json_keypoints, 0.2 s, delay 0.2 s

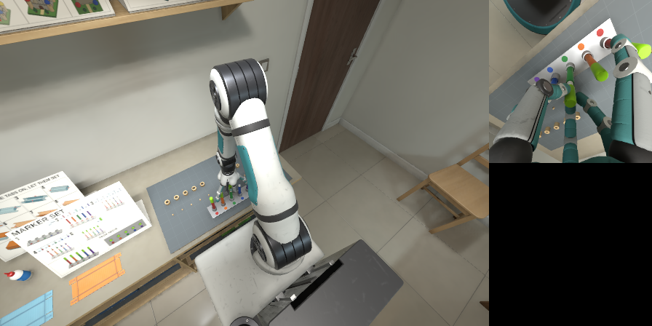R 441 -51 161, 0 0 -100, 100 0 0, 12, tips 0 -14 146, 89 -29 145, 8 11 146, -9 12 146, -89 -29 146. Base. Camera 5 146 1000, 50 -33 -80, -55 -84 0
{"arm": {"points": [441.5, -51.3, 280.9, 424.9, -51.1, 160.9, 457.0, -51.1, 160.8], "thumb": [0.0, -13.5, 145.9], "index": [89.0, -28.9, 145.4], "middle": [8.1, 11.1, 146.4], "ring": [-8.7, 12.0, 145.9], "little": [-88.5, -28.8, 145.7]}, "base": [0.0, 0.0, 0.000]}

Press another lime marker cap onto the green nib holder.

{"arm": {"points": [439.9, -51.4, 256.0, 429.5, -51.2, 136.1, 449.5, -51.2, 136.0], "thumb": [0.0, -1.4, 138.9], "index": [89.5, -28.9, 145.3], "middle": [1.7, 0.9, 140.1], "ring": [-2.8, 3.7, 140.7], "little": [-88.4, -28.9, 145.7]}, "base": [-0.2, 0.2, 0.000]}
